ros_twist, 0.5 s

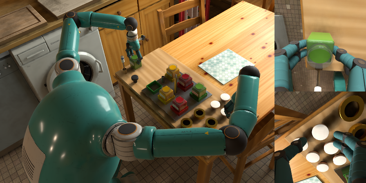R 600 -322 821, 0 0 -100, -87 50 0, 57, tips 0 -38 146, 12 36 146, -12 36 146. L 499 309 812, -1 1 -100, 0 -100 -1, 46, tips 0 31 145, 12 -32 146, -12 -32 146. Base. Camera -91 -668 1747, 35 60 -73, 79 -60 -11

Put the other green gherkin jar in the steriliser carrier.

right_twist: {linear: {x: 0.000, y: 0.000, z: 0.000}, angular: {x: 0.00, y: 0.00, z: 0.00}}
right_gripper: {position: 0.057}
right_thumb: {thumb_x: 0.000, thumb_y: 0.000, thumb_z: 0.000}
right_index: {index_x: 0.000, index_y: 0.000, index_z: 0.000}
right_middle: {middle_x: 0.000, middle_y: 0.000, middle_z: 0.000}
left_twist: {linear: {x: -0.017, y: -0.092, z: 0.079}, angular: {x: 0.00, y: 0.00, z: 0.00}}
left_gripper: {position: 0.031}
left_thumb: {thumb_x: 0.000, thumb_y: 0.000, thumb_z: 0.000}
left_index: {index_x: 0.000, index_y: 0.000, index_z: 0.000}
left_middle: {middle_x: 0.000, middle_y: 0.000, middle_z: 0.000}
cmd_vel: {linear: {x: 0.000, y: 0.000}, angular: {z: 0.000}}
